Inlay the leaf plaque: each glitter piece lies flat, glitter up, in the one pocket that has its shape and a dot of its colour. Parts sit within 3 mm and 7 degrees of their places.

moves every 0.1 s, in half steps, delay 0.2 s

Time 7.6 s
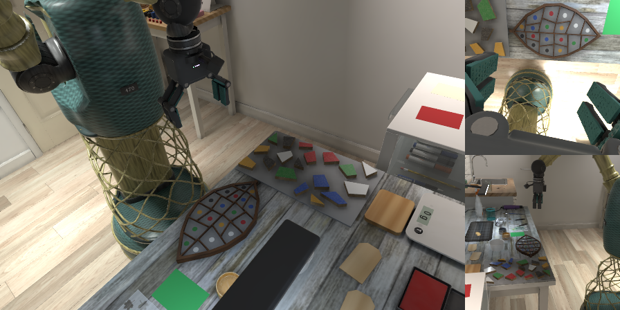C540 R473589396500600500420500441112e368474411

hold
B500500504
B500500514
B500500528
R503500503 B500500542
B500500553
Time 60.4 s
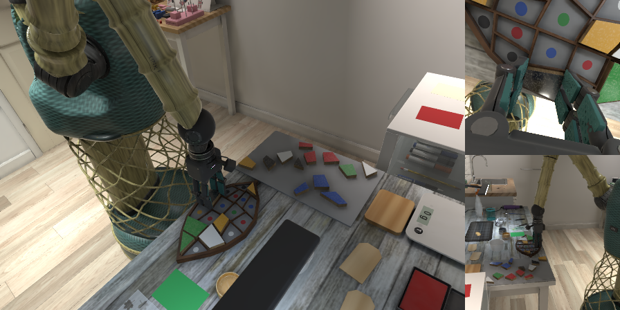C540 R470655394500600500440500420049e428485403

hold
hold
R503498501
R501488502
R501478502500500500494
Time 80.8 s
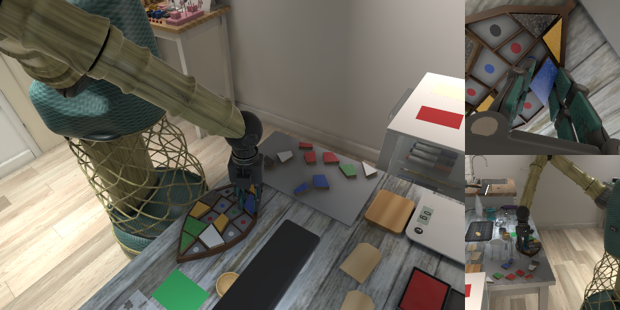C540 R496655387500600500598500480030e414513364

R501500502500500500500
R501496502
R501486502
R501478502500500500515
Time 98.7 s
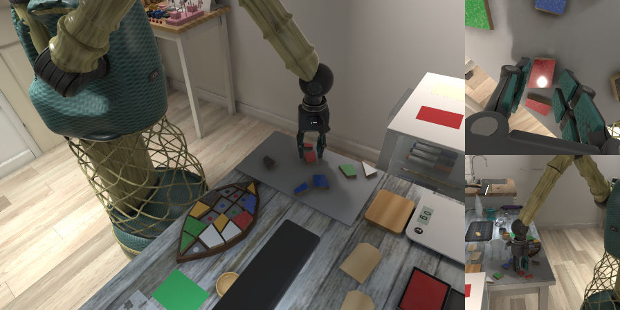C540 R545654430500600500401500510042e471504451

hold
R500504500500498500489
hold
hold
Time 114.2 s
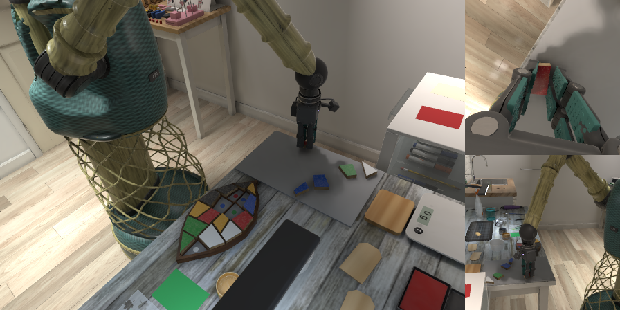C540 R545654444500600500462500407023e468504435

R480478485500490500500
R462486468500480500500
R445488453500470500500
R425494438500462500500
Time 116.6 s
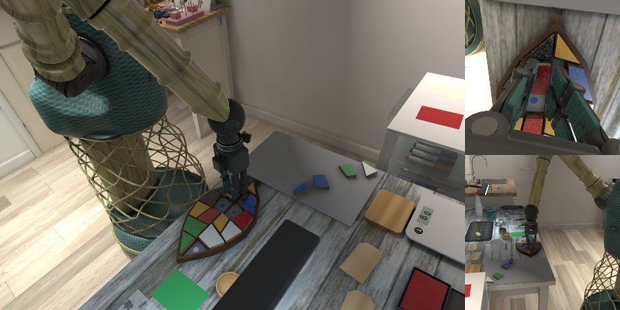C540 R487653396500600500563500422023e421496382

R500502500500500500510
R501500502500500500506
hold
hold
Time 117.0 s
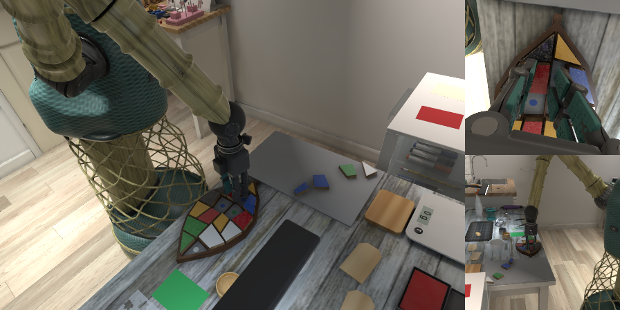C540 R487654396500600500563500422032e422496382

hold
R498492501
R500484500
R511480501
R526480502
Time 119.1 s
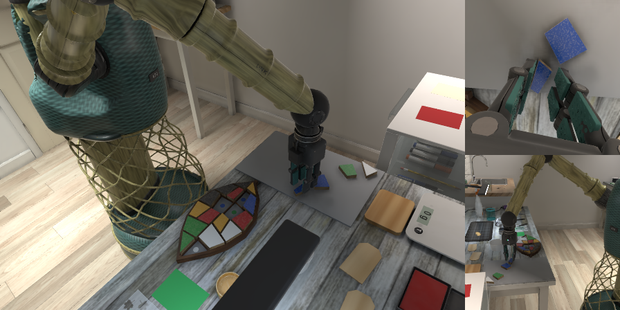C540 R535652398500600500562500421029e447513386

R500510500500502500500
R500518500
R500520500
R501514502
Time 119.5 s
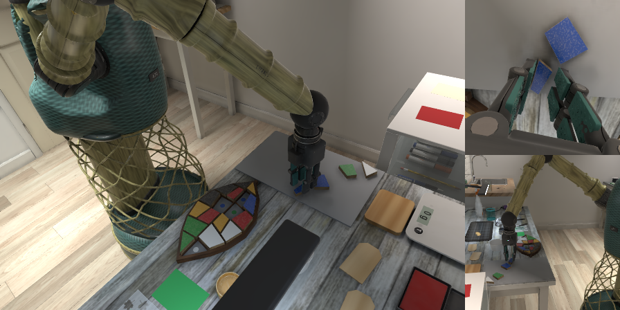C540 R534654398500600500561500421029e448514386

R501508502
R500502500500500500489
R500500500
hold
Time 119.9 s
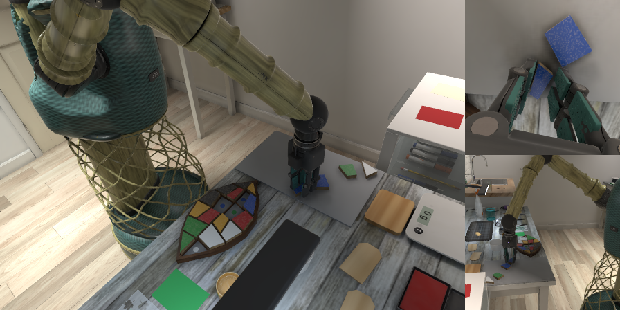C540 R535656398500600500561500421029e449515386

hold
hold
R500492500500500500493
R500482500500500500504
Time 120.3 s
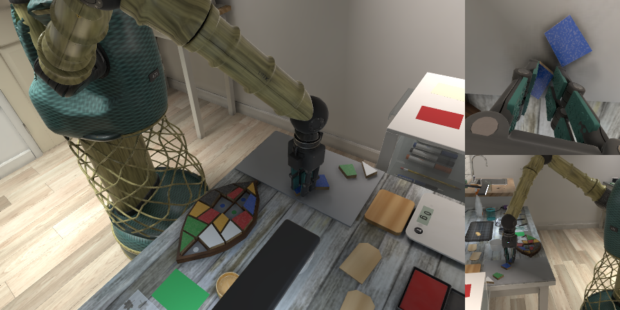C540 R535656398500600500561500421022e449515386

R501472502
R499468503
R496472499500506500500
R491480499500516500500
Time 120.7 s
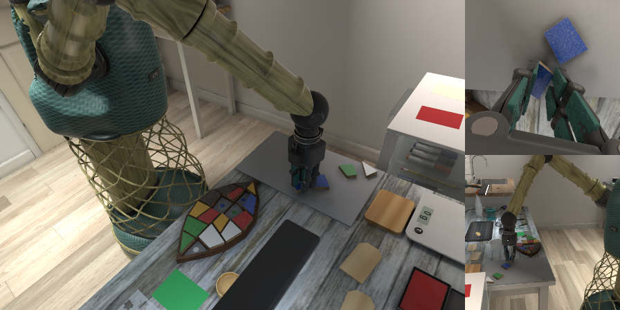C540 R535651398500600500561500421022e447512386

R482486497500530500500
R474488498501544502500
R468494498501558502500
R463496497500568500500
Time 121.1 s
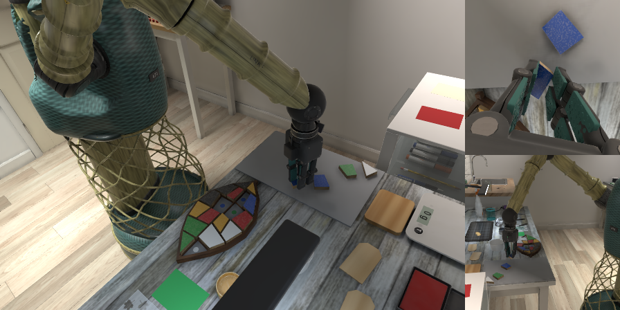C540 R531648398500600500542500409022e445507389

R459500497500572500500e493464538
R460498494500574500500e496466539
R460500494500574500500e499468542
R461498496501572502500
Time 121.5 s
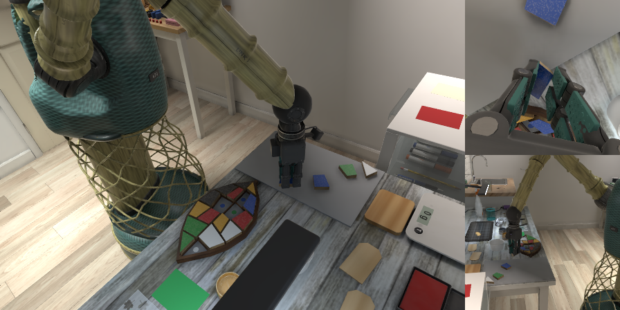C540 R522648396500600500490500400022e444499398

R459498497501572502500
R458498495500572500500
R458500495498572501500
R460500494498572501500
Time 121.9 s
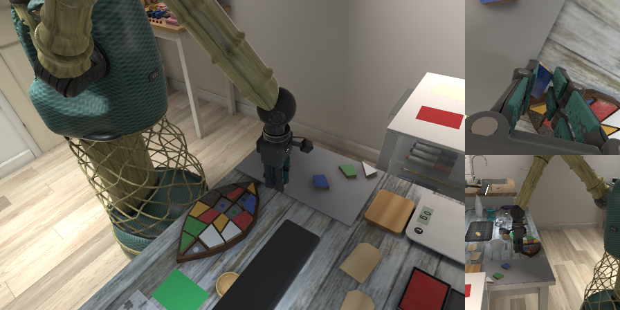C540 R513648395500600501439501421022e444493407

R461500496501572502500
R459498497501572502500
R460498494500572500500
R459500497500572500500e500486532
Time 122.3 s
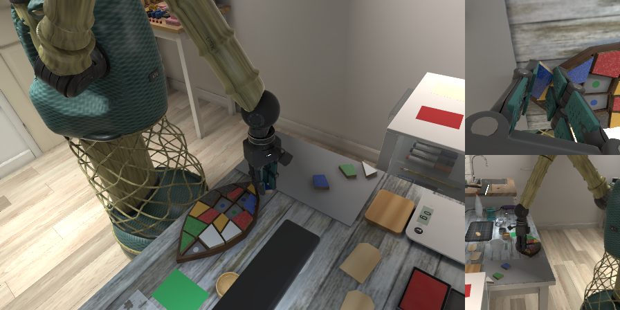C540 R506648394500600500409500458022e445489415

R461500496500572500500
R460502494500572500500
R465504495500562500500
R472508497500550500500
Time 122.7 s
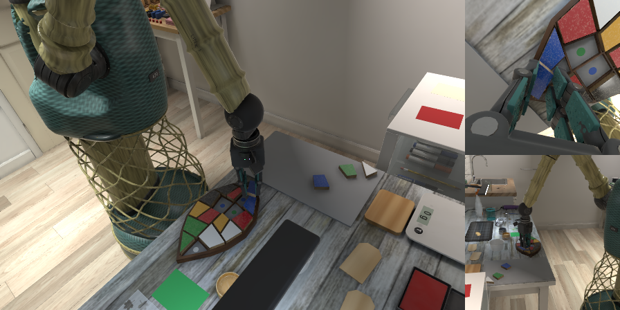C540 R496648393500600500402500519022e445486425

R479514499501536502500
R487516500501522502500
R496508499498510501500
hold
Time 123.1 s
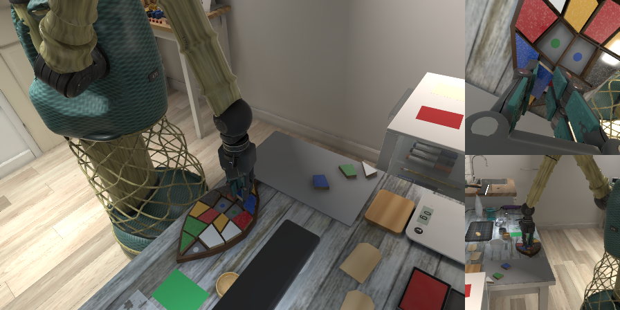C540 R491650392500600500411500546022e448486427

hold
R500506500
R502512499502502499500
R502512499
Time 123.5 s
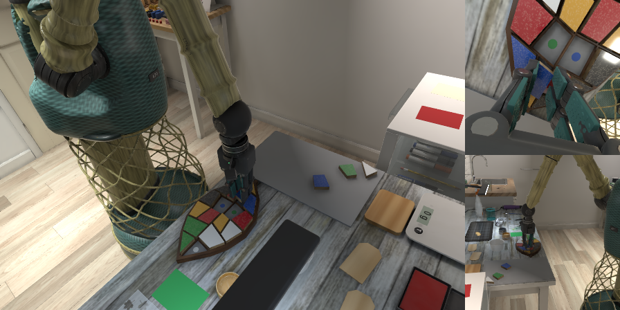C540 R491651392500600499412500547022e448487428

R500510500
R498508501
R498504501500500500510
R500500500500500500506
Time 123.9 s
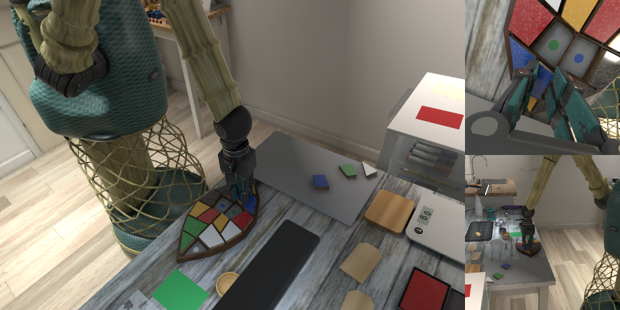C540 R491653392500600500412500548022e449488426

hold
hold
hold
R500492500
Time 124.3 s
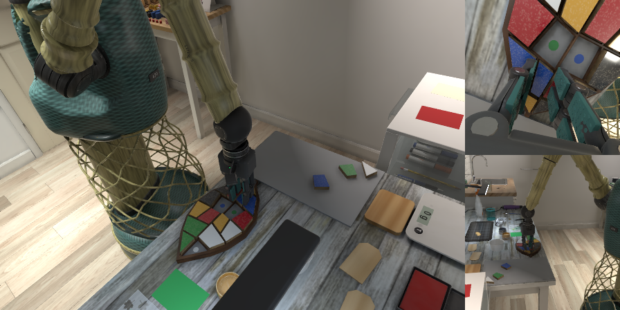C540 R491654392500600500412500548028e449488426

R501484502500498500518
R509480503500496500500
R523482505500494500500
R545486508500488500500
R566490514500482500500
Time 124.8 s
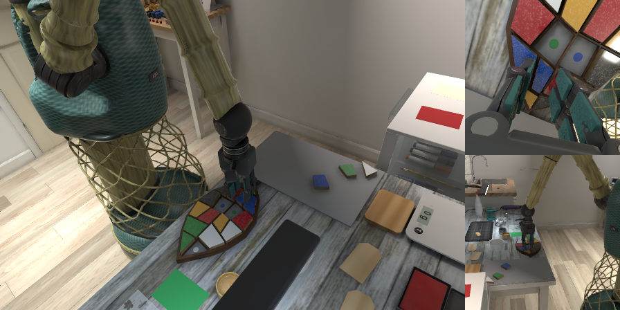C540 R492650392500600500411500546047e448487428

R588494518500474500500
R601498519500470500500
R607500520499470498500e537532505
R606500522499470498500e539536502
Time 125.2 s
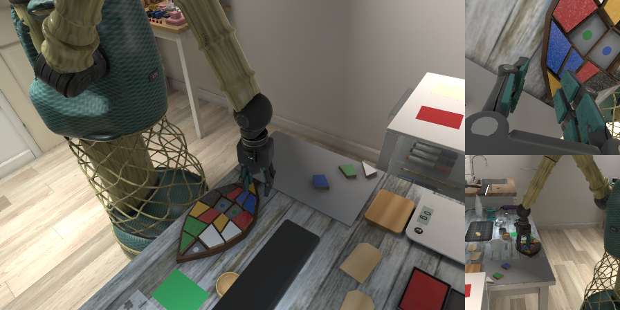C540 R505649395500600500406500534046e453489431

R606500522499468498500e538538500
R604502521500468500500e539542498
R592506518500474500500
R576510513499478498500
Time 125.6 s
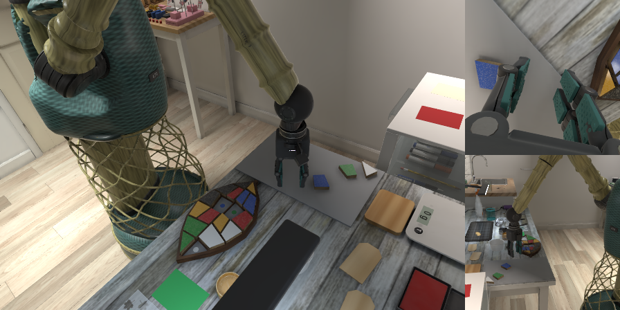C540 R531649400500600500400500509046e463500432

R552514510499484498500
R532516506499492498500
R516510503501496497500
hold
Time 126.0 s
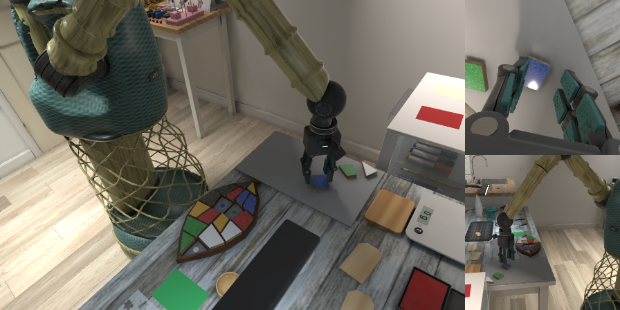C540 R546651402499600500400499494046e470507432

R500498500499500498500
R498498501
R498500501
R500508500
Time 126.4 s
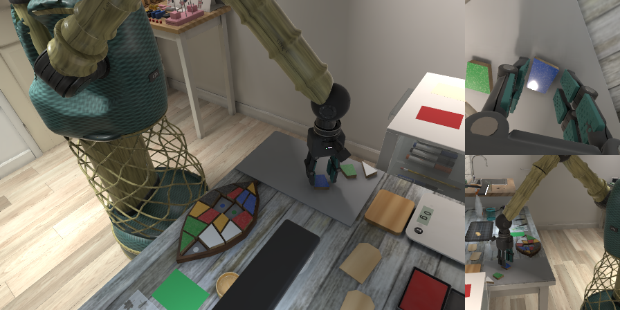C540 R547652403500600500400500493046e470507431

R500518500
R500520500
R500516500
R500508500
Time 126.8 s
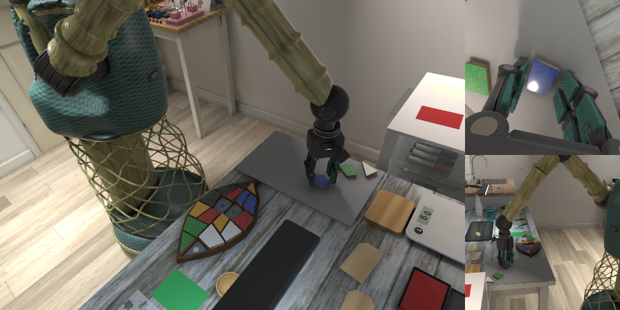C540 R547655402500600500400500493046e471509431

R500504500500500500489
hold
hold
hold
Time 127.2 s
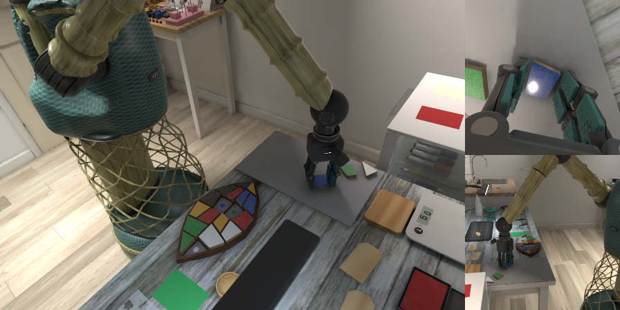C540 R547656402500600500400500493043e472510431

R499498503
R499490503500500500493
R500482500500500500504
R500474500
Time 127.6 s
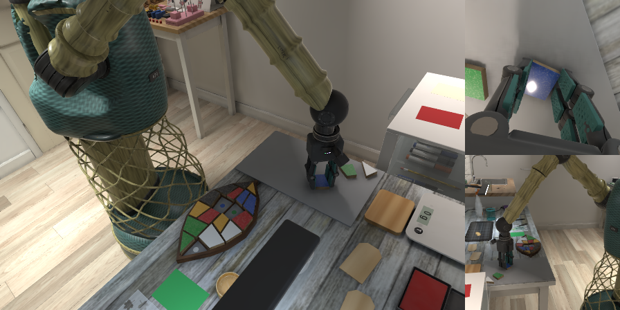C540 R547656403500600500400500493039e471509431

R498470501
R494472500500494500500
R484476497500484500500
R468486494500468500500
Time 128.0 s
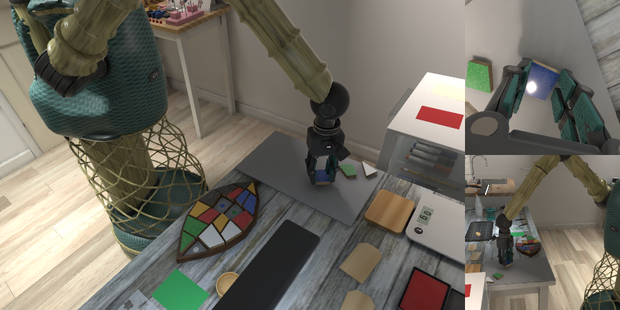C540 R547650402500600500400500491039e468505432

R455490490500454500500
R441494488501440502500
R432498486501428502500e448476433
R430500485500424500500e443476428
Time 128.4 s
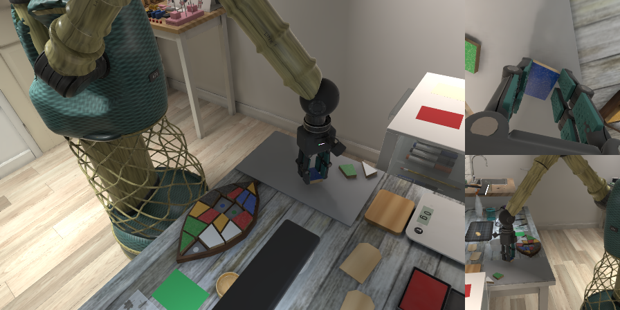C540 R537648401500600500409500459039e461500424

R428500486500424500500e442480431
R428498486499426503500e441484435
R429500488499426503500e442488437
R429500488501424502500e440490438
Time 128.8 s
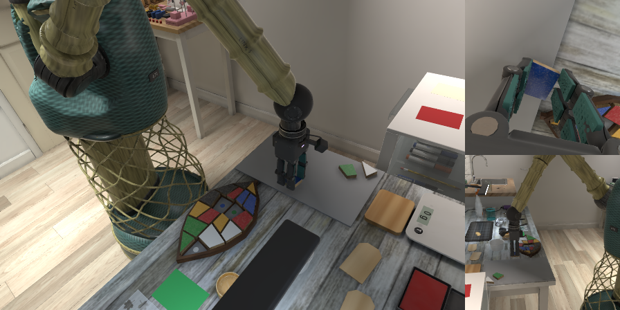C540 R522648397500600500446500416039e448496409

R428500486501424502500e437492436
R428500486500426500500
R428500486500424500500
R428500486501424502500
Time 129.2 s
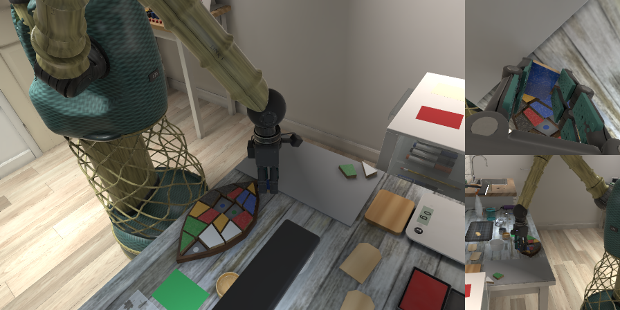C540 R506648395500600500501500400039e434494395

R428498486501424502500
R429500488498426501500e426508442
R430502487498428501500e427510444
R437506489501434502500
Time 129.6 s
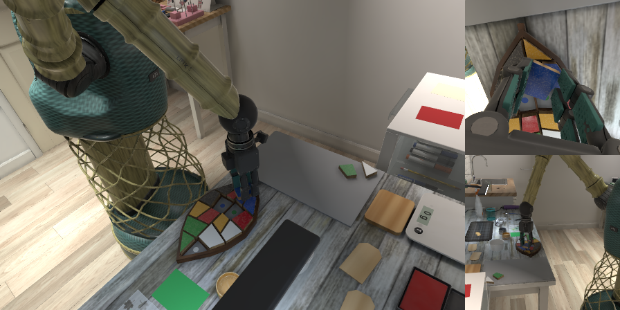C540 R493648392500600501549500413039e422494385

R449508492501446502500
R465514495501462502500
R480514496500478500500
R491508499498490501500
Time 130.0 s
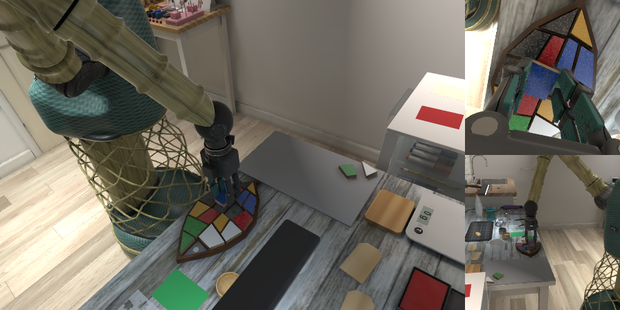C540 R480649389500600501584500446039e407498373

R498502501
hold
hold
R500506500
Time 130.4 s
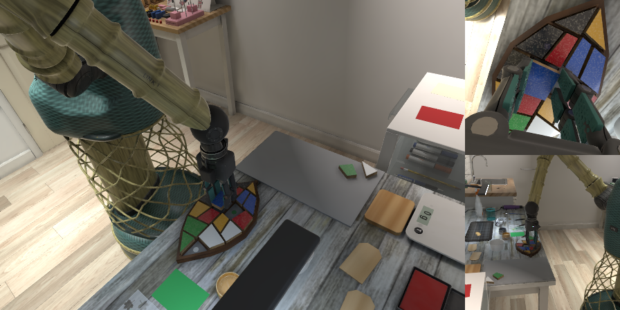C540 R478651389500600500586500449039e407498373

R498510501
R500512500
R500510500
R500506500
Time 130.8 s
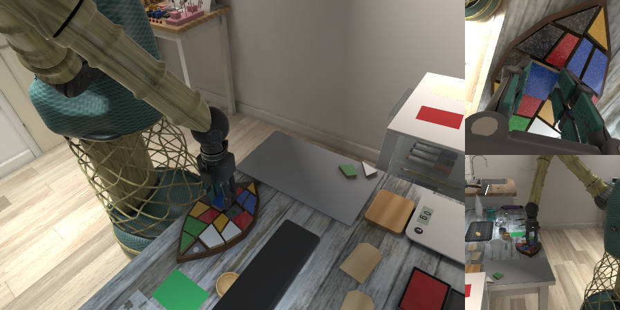C540 R478653389500600500586500449039e409498373

R501504502500500500510
R501502502500500500506
hold
hold
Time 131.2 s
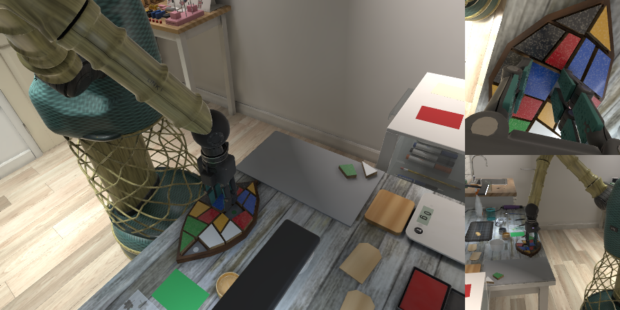C540 R478654389500600500586500449047e410499373

R498498501
R498490501
R503484501500500500507
R512480504500504500500
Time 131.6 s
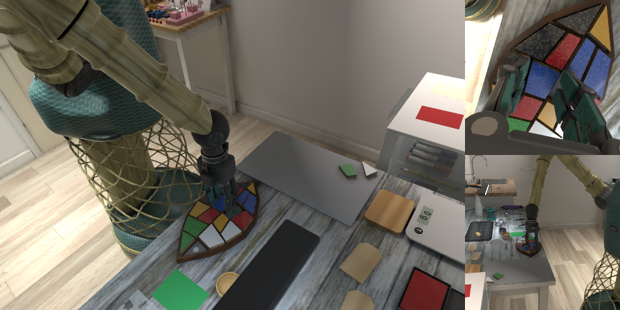C540 R478653389500600500586500449045e409499373

R528482508500508500500
R553486514500516500500e530502513
R576492521500524500500e555508520
R601496526500532500500
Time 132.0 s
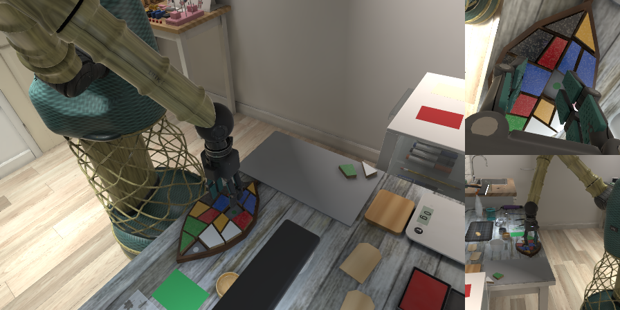C540 R484649391500600500583500444052e411498375

R619498530500536500500
R624498533499538498500
R624498533499540498500
R624498531501540497500
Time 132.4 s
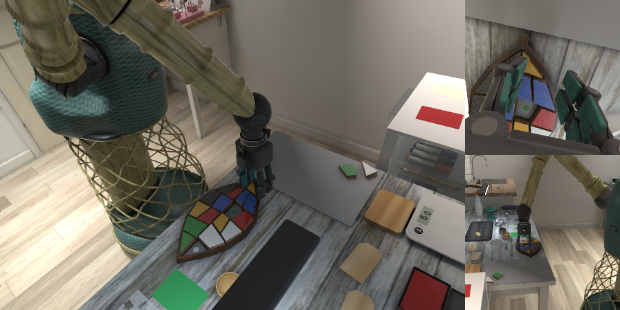C540 R508649397499600500565500424052e431501384

R626500530501538497500e584534544
R626500530499538498500e583538547
R626500532499540498500
R626498532499540498500
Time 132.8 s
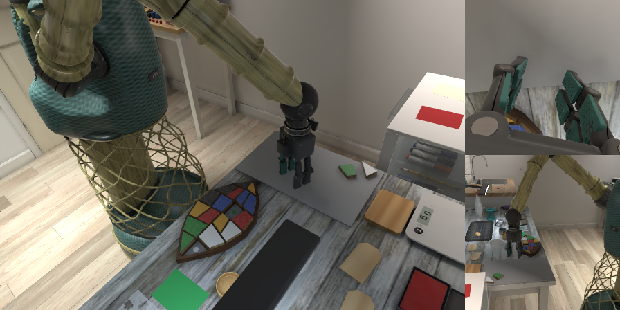C540 R535649403499600500540501408052e450508394

R621500530499538498500
R607504526499534498500
R589510521499528498500
R563514513499520496500
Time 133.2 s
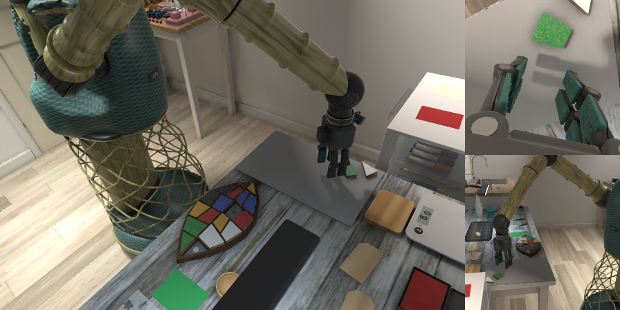C540 R561649410498600500513501401052e467518406

R538516507499512496500
R515508501
R504502501
R500498500
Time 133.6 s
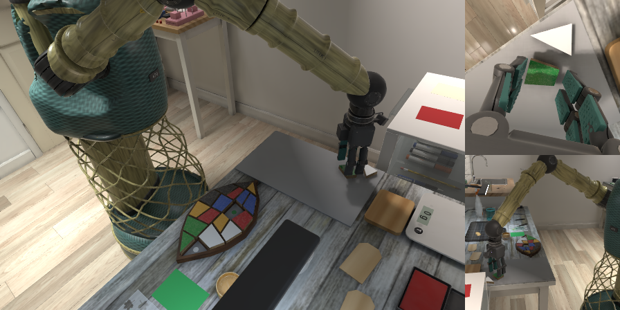C540 R571652412499600500503500400052e473524411

hold
hold
hold
hold
hold
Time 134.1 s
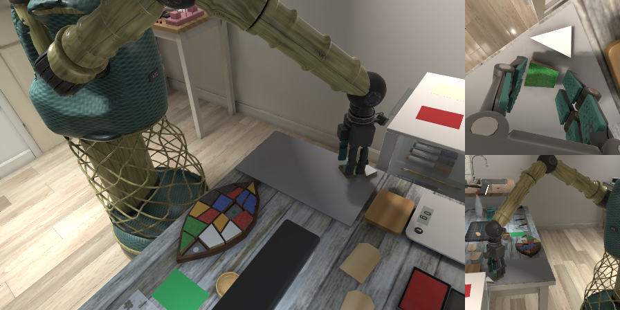C540 R571652412500600500503500400052e473524411

hold
R500508500
R498518501
R498520501
R500516500
R500508500
